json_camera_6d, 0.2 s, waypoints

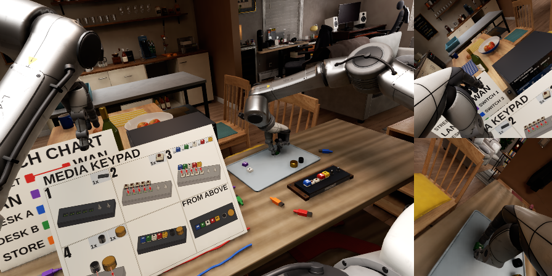R 274 49 964, 13 89 43, 84 -33 43, 2, tips 16 38 135, 17 65 136, 7 47 79, -11 44 71. L -252 -12 522, 13 89 43, 34 37 -86, 104, tips 9 10 133, 25 -112 135, 7 -113 135, -11 -113 131. Base. Camera 516, -13 -89 -43
{"right": {"position": [0.274, 0.049, 0.964], "rotation": [-0.522, -0.312, 0.794, 0.843, -0.328, 0.425], "gripper": 0.002, "thumb": [0.016, 0.038, 0.135], "index": [0.017, 0.065, 0.136], "middle": [0.007, 0.047, 0.079], "ring": [-0.011, 0.044, 0.071]}, "left": {"position": [-0.252, -0.012, 0.522], "rotation": [0.930, -0.260, 0.260, 0.345, 0.368, -0.864], "gripper": 0.104, "thumb": [0.009, 0.010, 0.133], "index": [0.025, -0.112, 0.135], "middle": [0.007, -0.113, 0.135], "ring": [-0.011, -0.113, 0.131]}, "base": [0.000, 0.000, 0.000]}

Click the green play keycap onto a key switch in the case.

{"right": {"position": [0.272, 0.043, 0.961], "rotation": [-0.523, -0.311, 0.794, 0.843, -0.327, 0.427], "gripper": 0.000, "thumb": [0.017, 0.049, 0.131], "index": [0.019, 0.052, 0.132], "middle": [0.007, 0.047, 0.076], "ring": [-0.011, 0.044, 0.068]}, "left": {"position": [-0.252, -0.012, 0.522], "rotation": [0.930, -0.259, 0.261, 0.344, 0.369, -0.863], "gripper": 0.104, "thumb": [0.009, 0.010, 0.133], "index": [0.025, -0.112, 0.135], "middle": [0.007, -0.113, 0.135], "ring": [-0.011, -0.113, 0.131]}, "base": [0.000, 0.000, 0.000]}
